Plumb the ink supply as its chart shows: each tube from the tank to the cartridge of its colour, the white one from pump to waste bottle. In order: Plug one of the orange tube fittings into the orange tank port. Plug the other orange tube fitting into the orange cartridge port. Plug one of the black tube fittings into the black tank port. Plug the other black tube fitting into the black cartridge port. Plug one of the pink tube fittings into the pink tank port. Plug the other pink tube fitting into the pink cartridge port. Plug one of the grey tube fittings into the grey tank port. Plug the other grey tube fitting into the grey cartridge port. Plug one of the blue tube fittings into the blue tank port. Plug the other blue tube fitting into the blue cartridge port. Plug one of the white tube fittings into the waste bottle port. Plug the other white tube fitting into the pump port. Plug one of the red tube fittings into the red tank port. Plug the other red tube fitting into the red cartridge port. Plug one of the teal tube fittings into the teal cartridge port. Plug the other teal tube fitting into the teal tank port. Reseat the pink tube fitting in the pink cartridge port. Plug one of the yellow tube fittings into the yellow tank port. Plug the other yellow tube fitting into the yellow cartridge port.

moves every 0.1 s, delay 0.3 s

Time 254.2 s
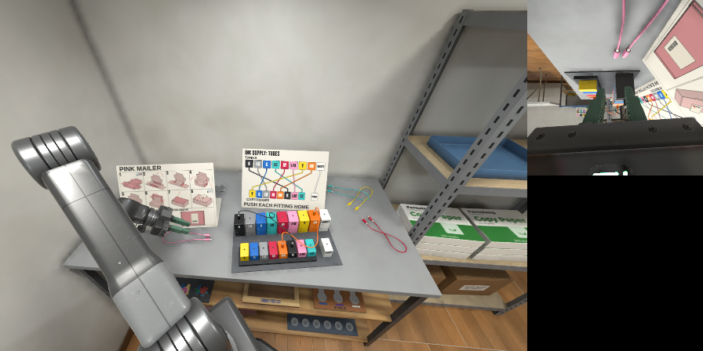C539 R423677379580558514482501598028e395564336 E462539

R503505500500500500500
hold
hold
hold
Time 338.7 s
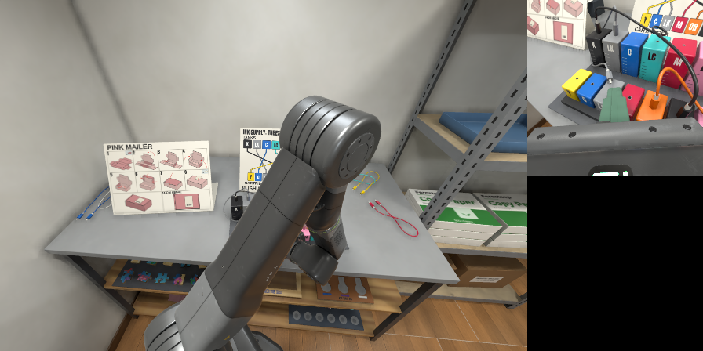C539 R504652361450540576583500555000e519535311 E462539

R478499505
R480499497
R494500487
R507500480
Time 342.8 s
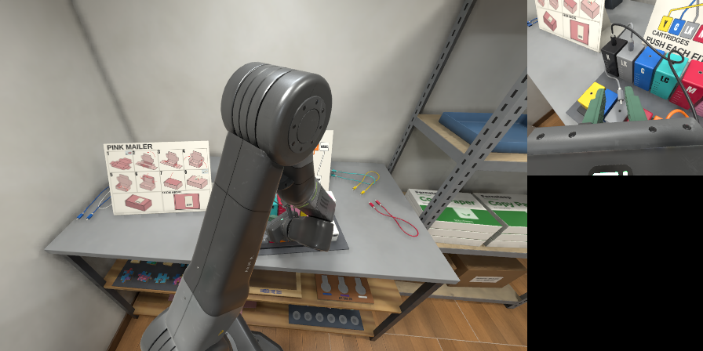C539 R497641364440554559573507568028e501524308 E462539

R494491506475492481500
R493493507477494478500
R492494508479496476500
R491498508481498474500
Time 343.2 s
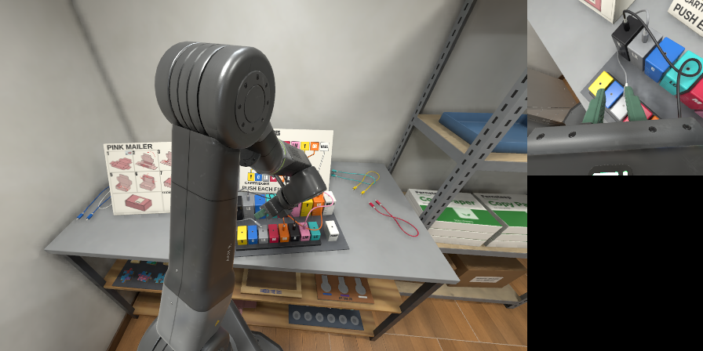C539 R495635367449584517561522576028e482518308 E462539

R492501508483500473500
R493505508486501471500
R493508508489501471500
R493509506492500474500
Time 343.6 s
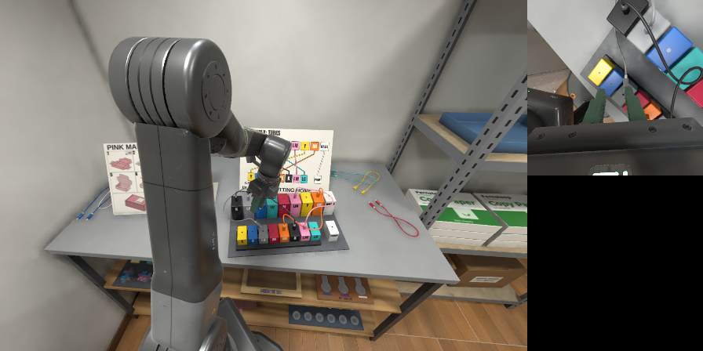C539 R492634370478597492565521573028e473518310 E462539

R495509505495500479500
R497508504497500486500
R497507503499500492500
R498504501
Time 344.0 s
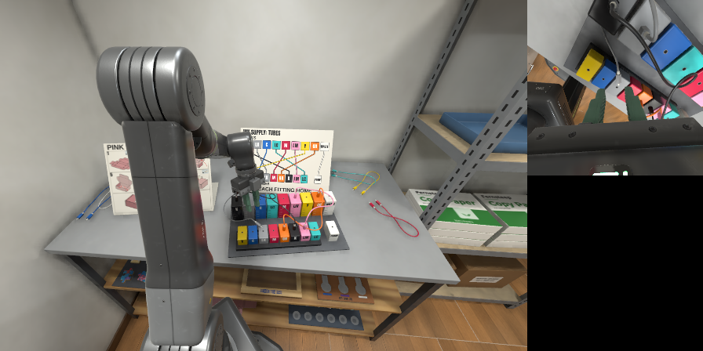C539 R490637373516596476571505570028e464520318 E462539

hold
hold
hold
hold
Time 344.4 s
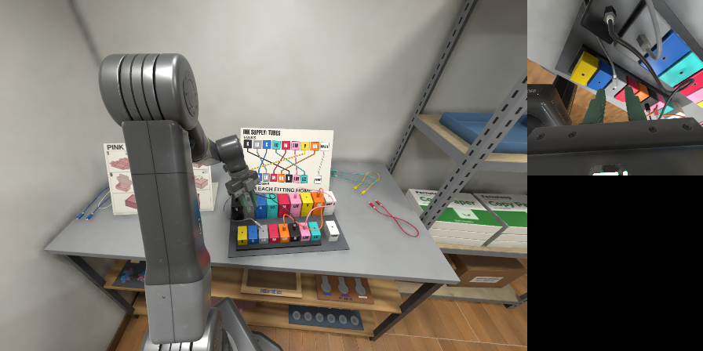C539 R489640375526593474571499570028e460523323 E462539

R500500498
hold
R500499498
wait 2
R501503498499500500500
R503508496
R506517494500502500500
R508524492500503500500
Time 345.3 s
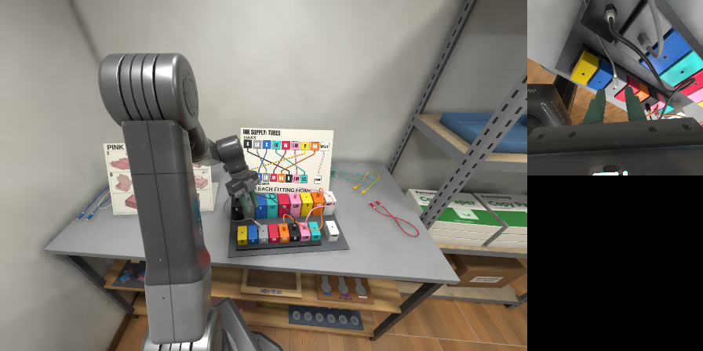C539 R489640374526593474571500570028e460523324 E462539

R509527491
R508526490499502500500
R506519492
R503511495
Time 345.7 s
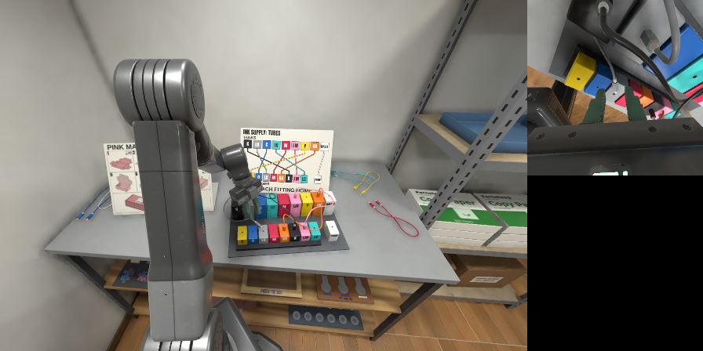C539 R492648372525593473573500568028e461525327 E462539

R501504497
hold
R500500499501500500472
hold
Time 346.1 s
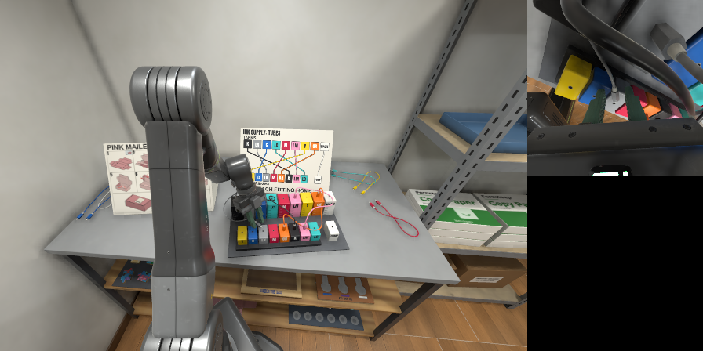C539 R494656369525593471574501567028e463528332 E462539

hold
hold
hold
hold
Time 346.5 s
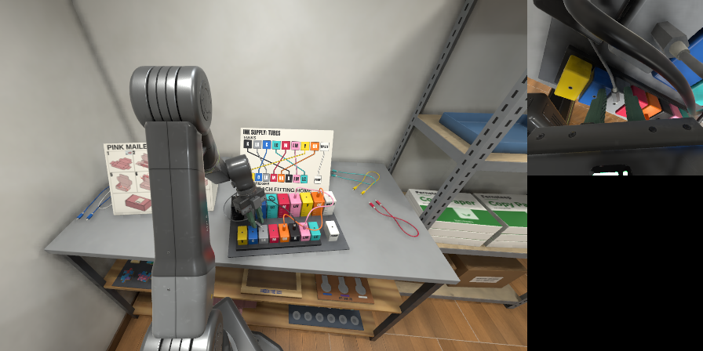C539 R494656369525593472574501567011e463528332 E462539

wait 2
R500494499
R500487499
R501477498501500503500
R501471498503501508500
R501474497506502517500
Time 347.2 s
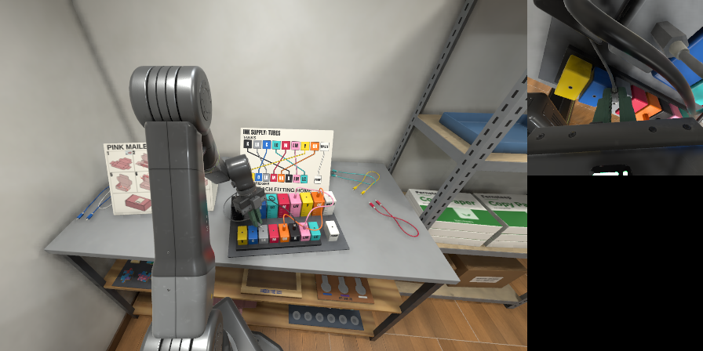C539 R494655369525593472574500567010e463528332 E462539

R501480496509503524500
R502484496512502528500
R502486495515502528500
R503488495518502527500
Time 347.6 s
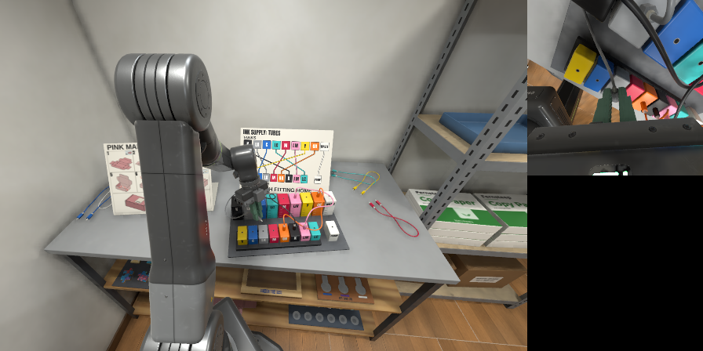C539 R494644369508597478574509566010e468521319 E462539

R503489494520503525500
R503490494522504522500
R503491493524506520500
R504494492526508518500
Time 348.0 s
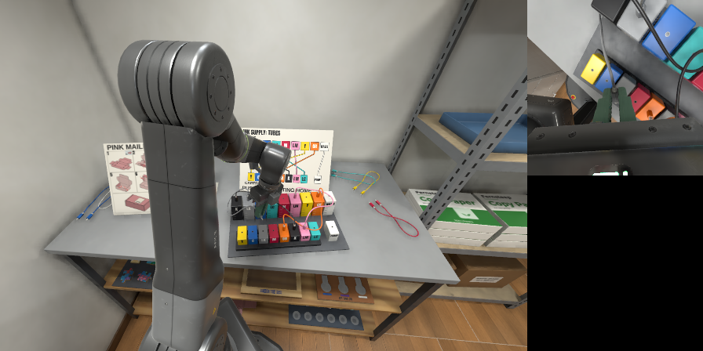C539 R496639367468595502570522568010e478518309 E462539

R505498492526511515500
R504504493526514513500
R503510495525517511500
R501514498523520508500
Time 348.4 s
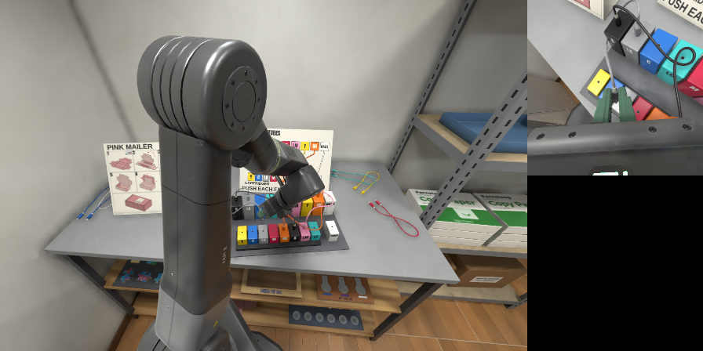C539 R497636364447575538572516568010e487517303 E462539

R500515499520522505500
R500517500515521502500
R499519501511518499500
R498518502505510499500
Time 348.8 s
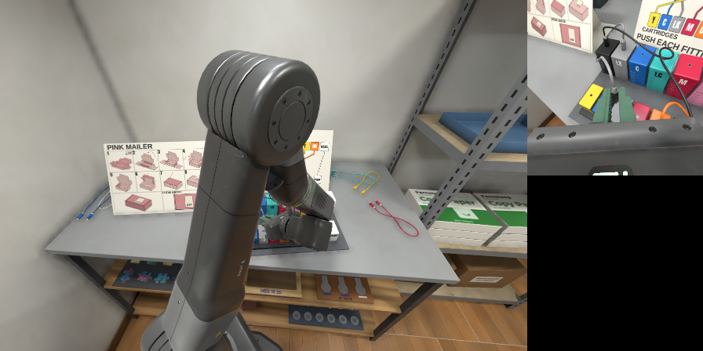C539 R498640363453548574586506551010e503523304 E462539

R498514502
R498508501500500500500
hold
hold
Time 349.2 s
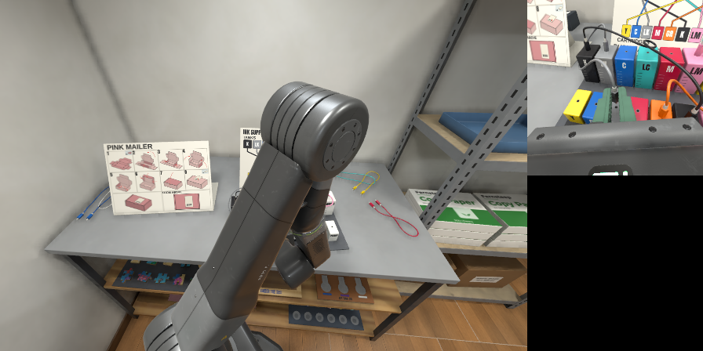C539 R498647363470538588595501532010e514530308 E462539

hold
hold
hold
R498500501
hold
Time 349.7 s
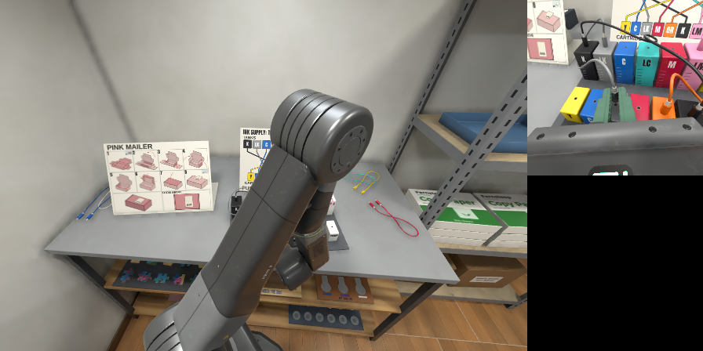C539 R498649363470538588595501532010e516532310 E462539

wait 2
R499501499502500499500
R499504499504500499500
R499506499
R499508500
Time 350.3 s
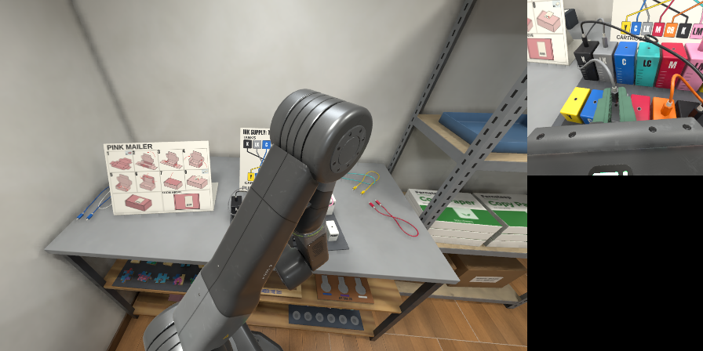C539 R498649364470538588595500532010e517533310 E462539

R499509500
R499510500
R499511500
R499509500
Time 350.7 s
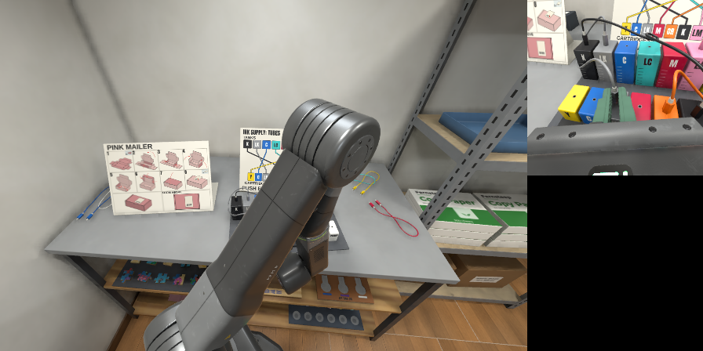C539 R498651364470535589595499532010e521537312 E462539

R499508500
R499507500
R499503500
R499500500
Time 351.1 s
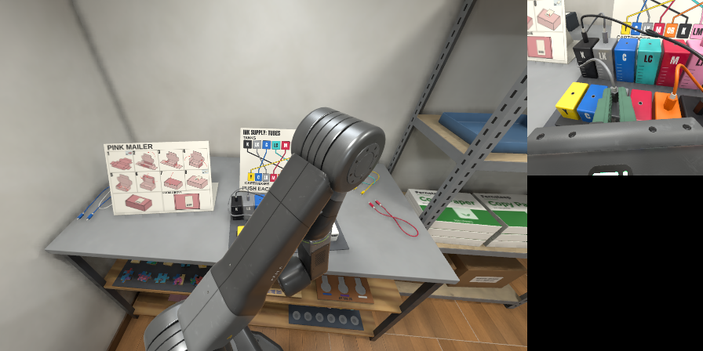C539 R498653364470533590595499532010e525540314 E462539

R499499500
hold
hold
hold
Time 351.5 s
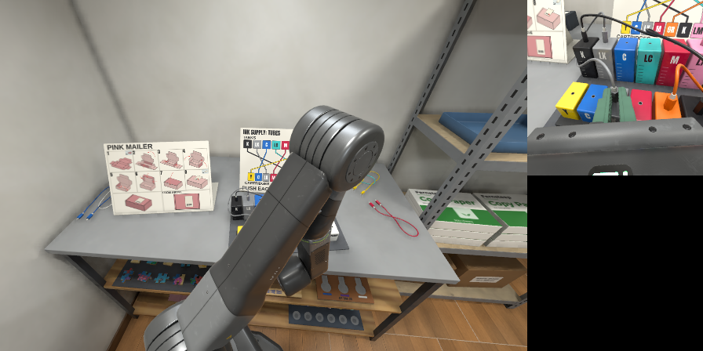C539 R498653364470534589595499532010e523539313 E462539

R499499499500500500511
hold
hold
hold
R500499500
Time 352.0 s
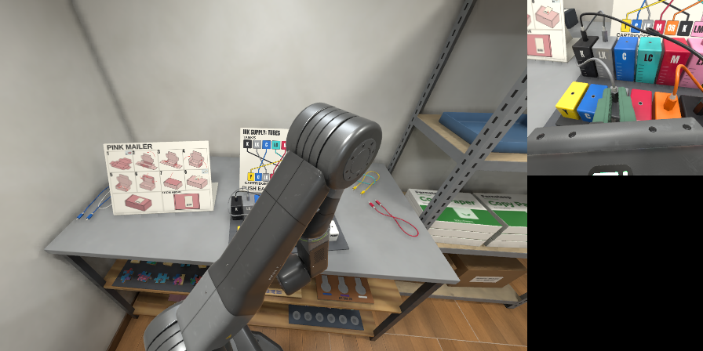C539 R498653364470536589595499532010e522538313 E462539

R500494499
R500486497501500499509
R497474493502499496500
R493463490503497492500
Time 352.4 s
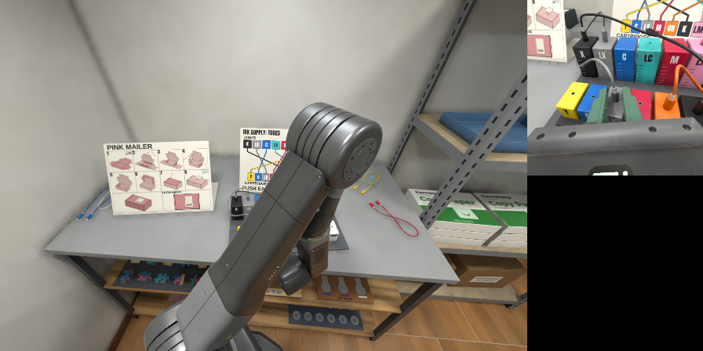C539 R498652363470535589595499532021e521537312 E462539

R484452488504492487500
R476446488506488481500
R463449489507482478500
R453456492506477477500
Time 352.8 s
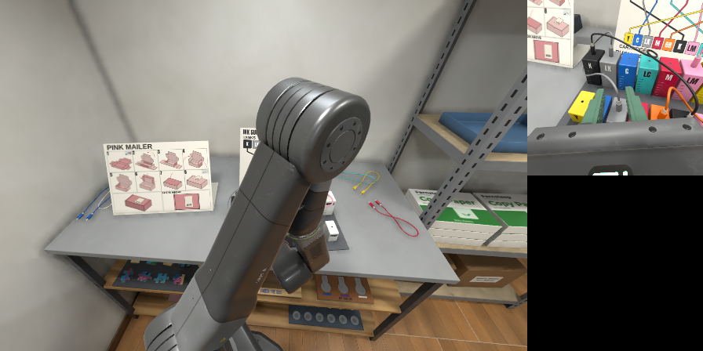C539 R496640360470535589593490535030e511527305 E462539

R446470497503471479500
R442482501501467481500
R442492504500465483500
R443498505499465484500
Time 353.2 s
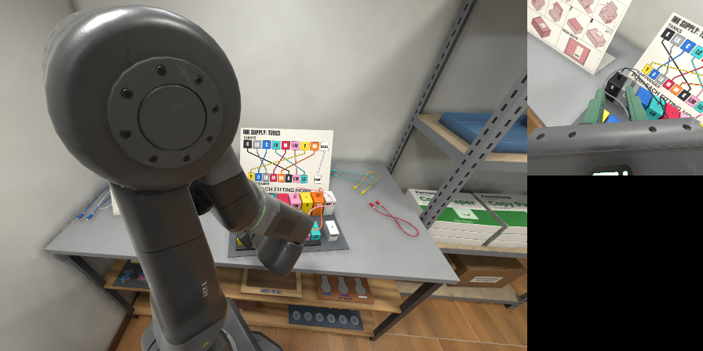C539 R477619357454541579566457561030e471511282 E462539

R444503506498465485500
R443504506499465484500
R442504506501464483500
R440504507502464482500
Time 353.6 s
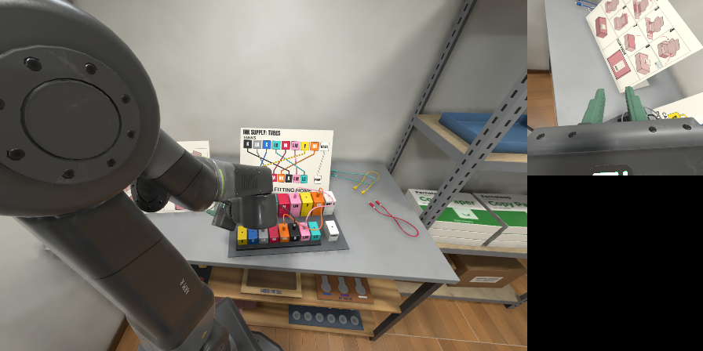C539 R456617358435554553523448582030e465510277 E462539

R438504507504465481500
R437504507506466481500
R437504507509468482500
R437505507510471483500
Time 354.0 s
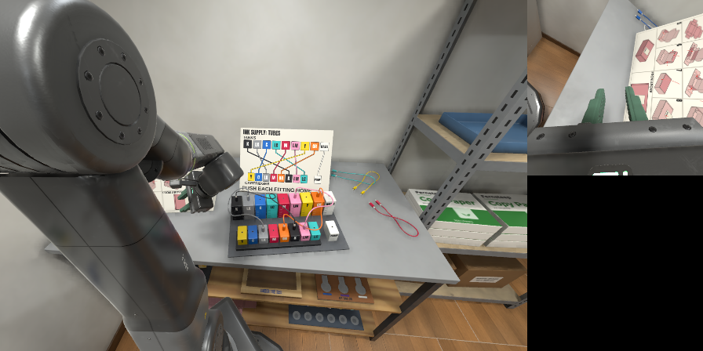C539 R428619362435574514459449575030e461511285 E462539

R437504506511473484500
R437504507513475485500
R437504507514477486500
R437504507514479487500
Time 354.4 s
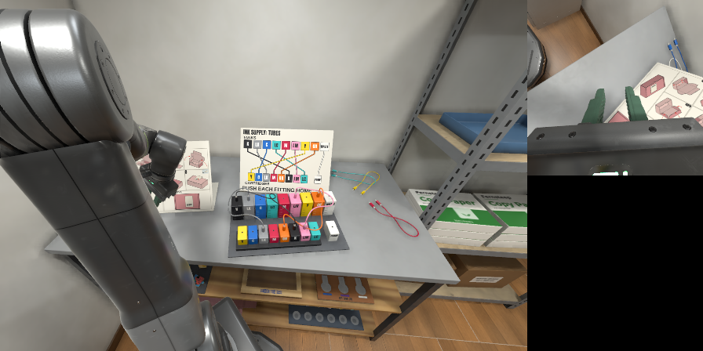C539 R401620365454589500419458541030e451513293 E462539

R437506508515481488500
R438510510515483490500
R439514514514485491500
R441519519514487491500
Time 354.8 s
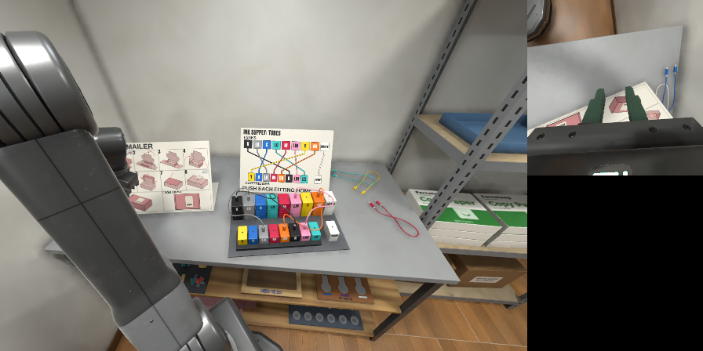C539 R374622369472596507404472505030e435517299 E462539

R444525523514490492500
R448529525513491493500
R452533529512493495500
R456536532511495496500
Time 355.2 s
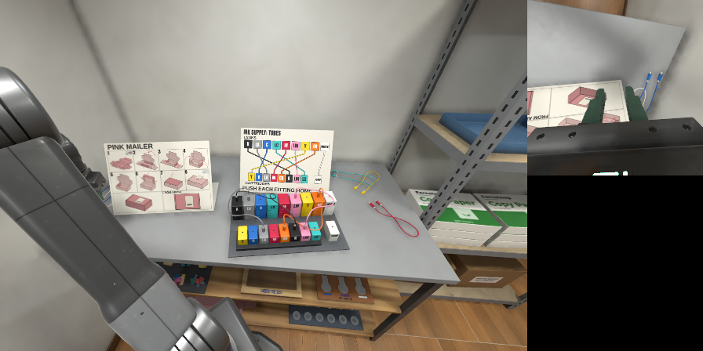C539 R349630377483596522403488481030e414528306 E462539

R459538535509497497500
R462537536508498498500
R471534534
R481528531
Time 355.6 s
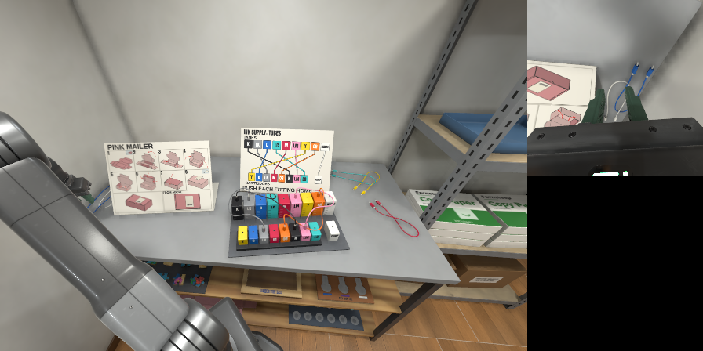C539 R328644390488593536404499471030e395545314 E462539

R490519525
R496511516
R500505508
hold
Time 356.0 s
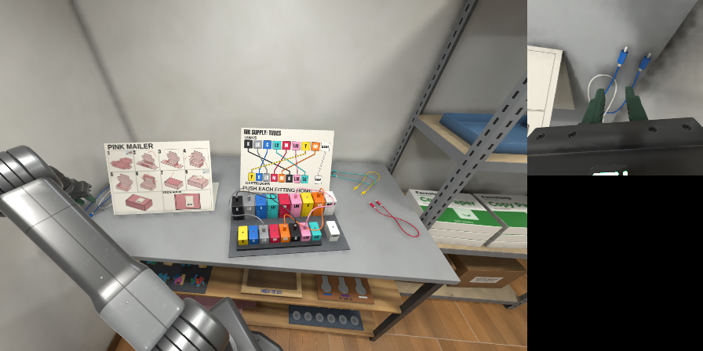C539 R318656402489591539404501471030e385562322 E462539

hold
hold
hold
hold
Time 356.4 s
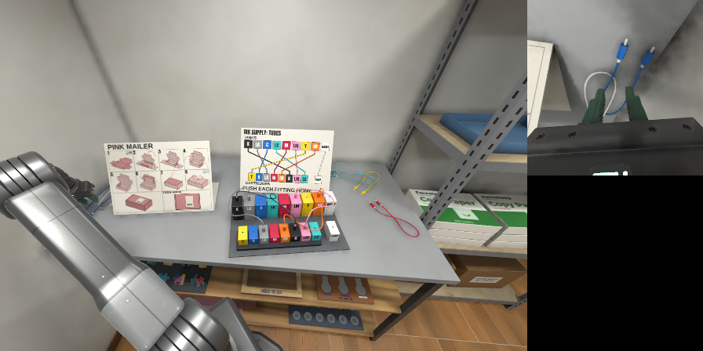C539 R318658404489591539404501471030e385564324 E462539

R502498500
R503498500
hold
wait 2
R501502501500500500504
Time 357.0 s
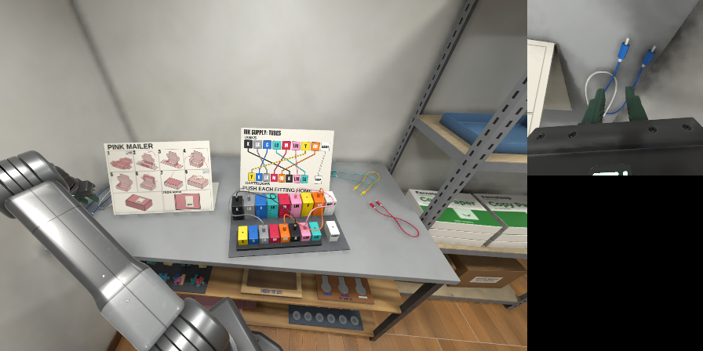C539 R318658404489591539404501471030e385564324 E462539

R501505504
R501511510
R500516513500501501500
R500521512
R499520510
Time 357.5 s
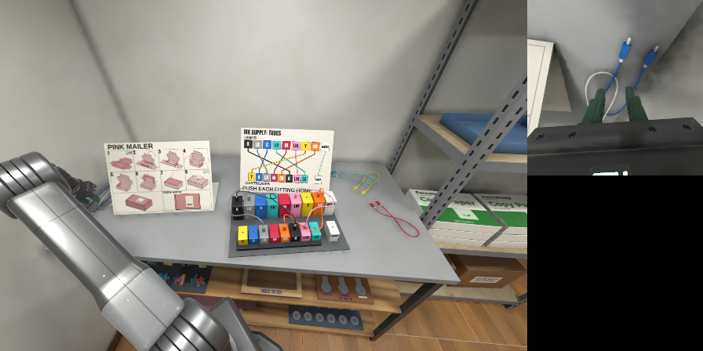C539 R318659406489591539404501471033e385565324 E462539

R500515506
R501509503
R501503501
hold
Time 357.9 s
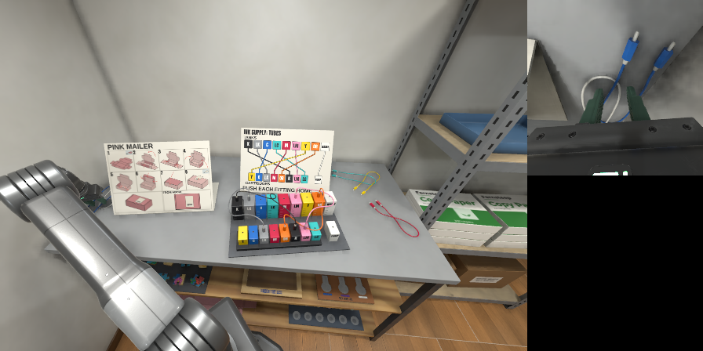C539 R318668410489591539404500472034e383572328 E462539

R501500500500500500466
hold
hold
hold
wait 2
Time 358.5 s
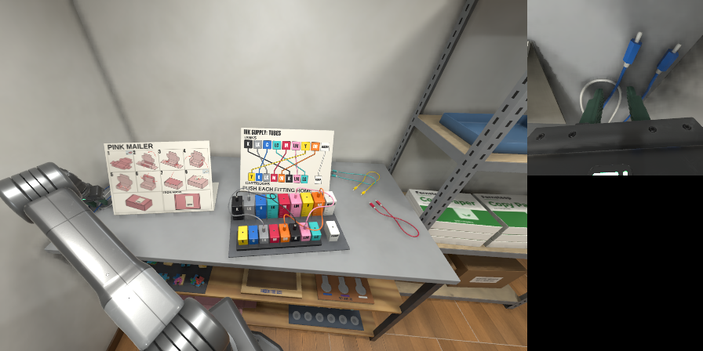C539 R318669411488591539404500472034e382574329 E462539

hold
hold
hold
hold
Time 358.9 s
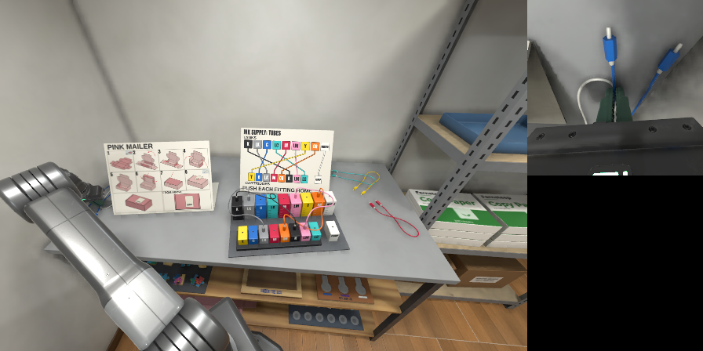C539 R318669411488591539404500472003e382574329 E462539

R501498495
R502494490
R504490480
R505487471
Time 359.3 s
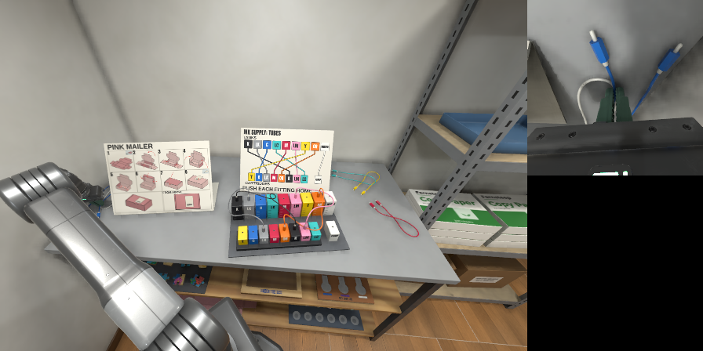C539 R318669411489591539404500472003e382574329 E462539

R507487461
R509488454499501501500
R511490450496508504500
R511492450492517508500
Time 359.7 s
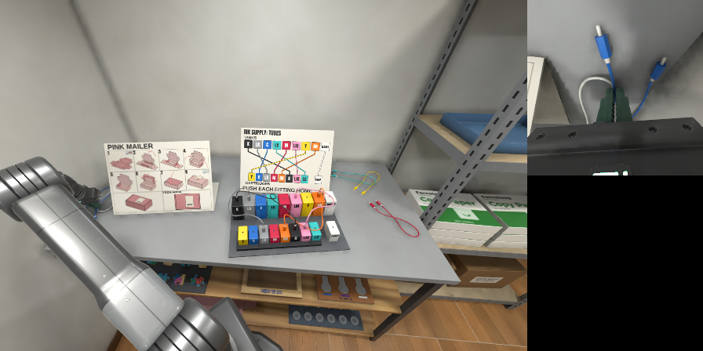C539 R319666401488591539404500472003e384564322 E462539

R512494452488528512500
R514494454485537516500
R516494459483543517500
R519495465482545516500
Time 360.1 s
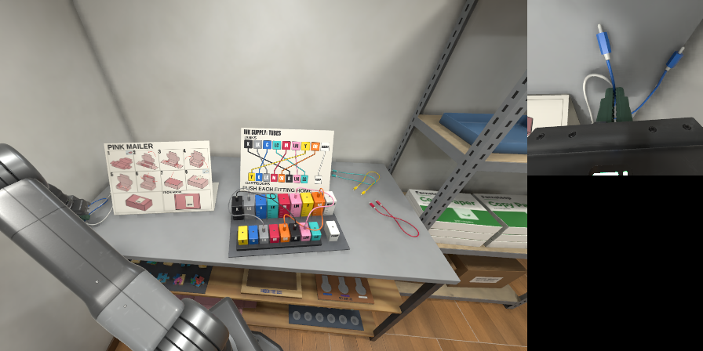C539 R322662383487592536402493484003e387554314 E462539

R522496472481546514500
R525496477482547512500
R527497482482547511500
R528498486482547510500
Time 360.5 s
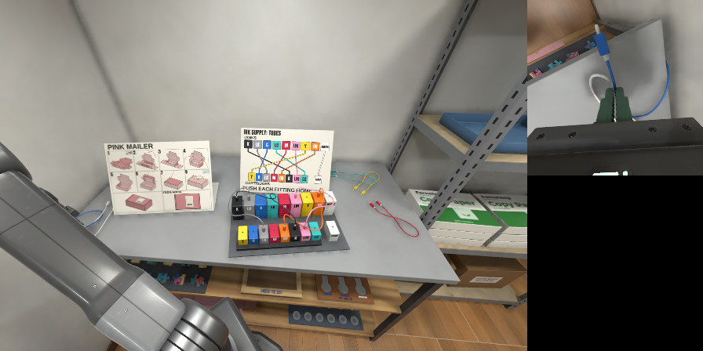C539 R329660364481596522420472552003e395542307 E462539

R528498492482548509500
R528498495483548508500
R528499497483548507500
R528499499482548506500
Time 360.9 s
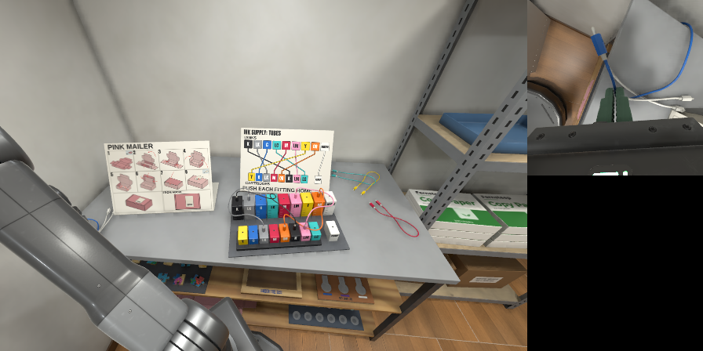C539 R340659357477597511478483596003e402536306 E462539

R528499501482548506500
R528500501483548506500
R528500501483548506500
R527500502482548505500
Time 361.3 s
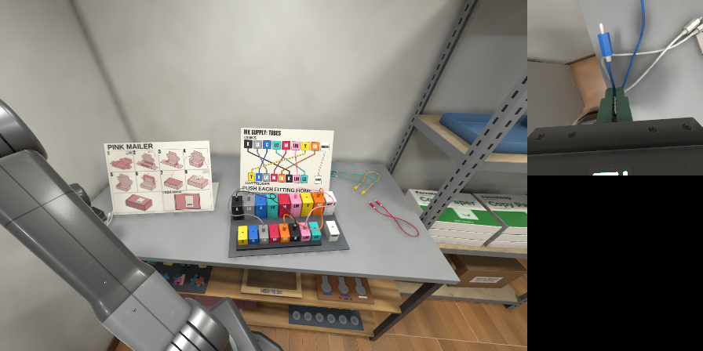C539 R350659356473596506540506592003e407532308 E462539

R527500503481548505500
R528501503482548505500
R528501504482548505500
R528501505481548505500
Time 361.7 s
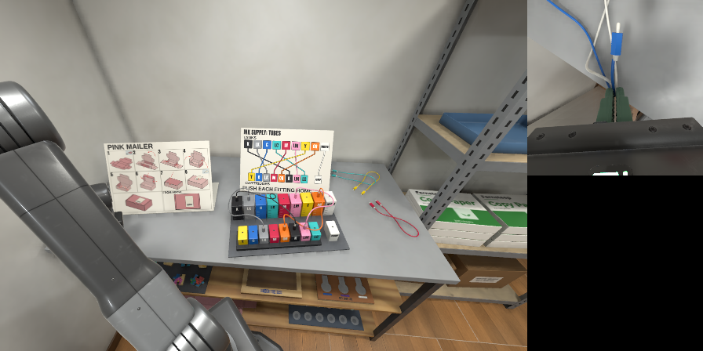C539 R362659356467594503587529539003e414529310 E462539

R529501506481548505500
R530502508482547504500
R530503509482547505500
R531504510481548505500
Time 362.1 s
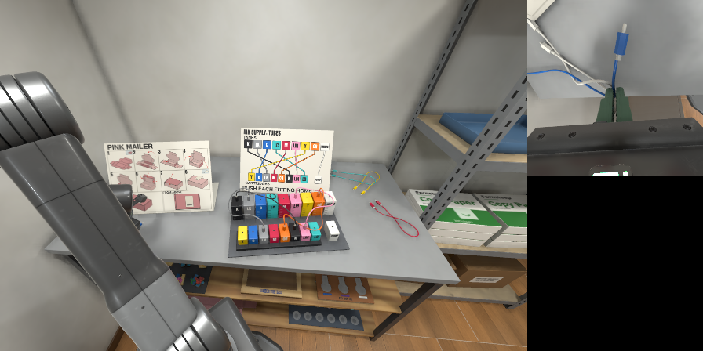C539 R375660358461592503582537455003e423527313 E462539

R534506511481548505500
R538509510481545504500
R541512508484538502500
R542514505486529499500
